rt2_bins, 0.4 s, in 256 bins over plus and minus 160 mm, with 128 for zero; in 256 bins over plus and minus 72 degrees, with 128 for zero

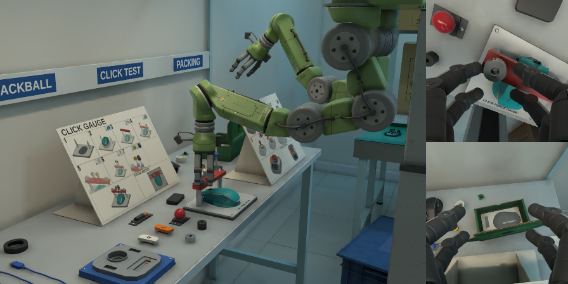R 603 -352 365, 67 -6 -74, -9 -100 0, 74, tips 18 -45 146, 18 45 147, -18 45 147, -18 -45 147. L 473 210 101, 0 0 -100, 42 -91 0, 35, tips 19 26 147, 18 -25 147, -18 -25 147, -18 25 146. Base. Camera -142 1380 562, 43 -86 -25, -89 -45 1

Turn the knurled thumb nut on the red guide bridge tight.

0 128 128 128 128 128 128 104 128 128 128 128 128 128 128 128 128 128 128 128 128 128 128 128 128 128 197 128 125 128 128 131 128 128 131 128 128 126 128 128 128 128
